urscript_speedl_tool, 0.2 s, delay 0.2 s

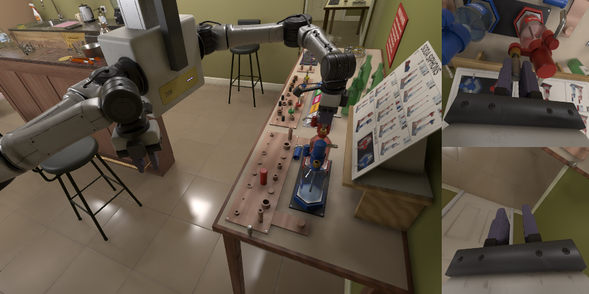R -217 386 417, 0 100 0, 98 0 18, 23. L 299 470 659, 0 100 0, 41 0 91, 15. Base. Camera 751, -7 65 76, 99 10 0

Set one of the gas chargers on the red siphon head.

speedl(in_tool([0.000, 0.000, 0.000, 0.00, 0.00, 0.00]), a=5) # right
rq_move(191) # right
speedl(in_tool([-0.001, 0.000, 0.012, 0.00, 0.00, 0.00]), a=5) # left
rq_move(220) # left
set_base([0.000, 0.000, 0.00])
